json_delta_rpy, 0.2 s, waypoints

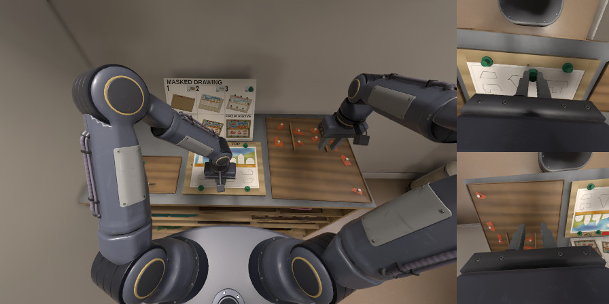R 401 -328 272, 0 0 -100, 0 100 0, 30. L 361 29 82, 1 0 -100, 2 100 0, 14. Base. Head 0 56. Camera 44 -1 769, 56 0 -83, 0 -100 0

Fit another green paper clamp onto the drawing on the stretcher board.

{"right": {"position": {"x": 0.0, "y": -0.1, "z": -0.1}}, "left": {"position": {"x": -3.5, "y": -12.0, "z": -0.5}, "rotation": {"roll": -0.3, "pitch": 0.0, "yaw": 0.0}, "grip": 0.00}, "base": {"forward": -0.1, "left": 0.2, "turn_left": 0.0}, "head": {"pan": 0.1, "tilt": 0.0}}
